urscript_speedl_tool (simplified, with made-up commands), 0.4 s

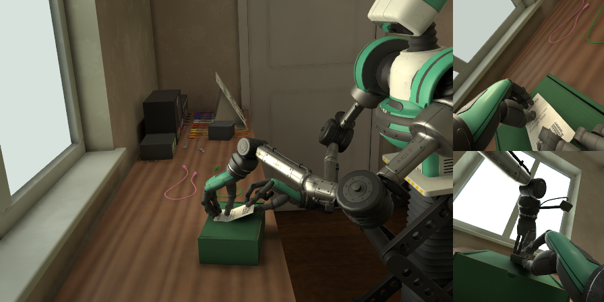R 47 511 1126, -87 43 -23, -47 -87 15, 9, tips 15 40 125, 26 60 128, 9 67 124, -10 43 56, -21 42 51. L -37 523 1135, 0 100 1, 91 0 -41, 11, tips 15 -34 125, 21 -60 125, 4 -59 125, -12 -60 122, -27 -62 109. Base. Camera 1371, -1 30 96, 100 5 0

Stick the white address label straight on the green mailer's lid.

right: speedl(in_tool([0.017, -0.034, -0.055, 0.01, 0.02, -0.01]), a=5)
right: rq_move(225)
right: set_thumb([0.000, 0.000, 0.000])
right: set_index([-0.003, -0.002, 0.002])
right: set_middle([0.002, 0.007, 0.003])
right: set_ring([0.000, 0.000, 0.000])
right: set_little([0.000, 0.000, 0.000])
left: speedl(in_tool([-0.001, 0.000, 0.001, 0.00, 0.00, -0.02]), a=5)
left: rq_move(225)
left: set_thumb([0.000, 0.000, 0.000])
left: set_index([-0.003, 0.001, -0.001])
left: set_middle([0.000, 0.000, 0.000])
left: set_ring([0.000, 0.000, 0.000])
left: set_little([0.000, 0.000, 0.000])
set_base([0.000, 0.000, 0.000])
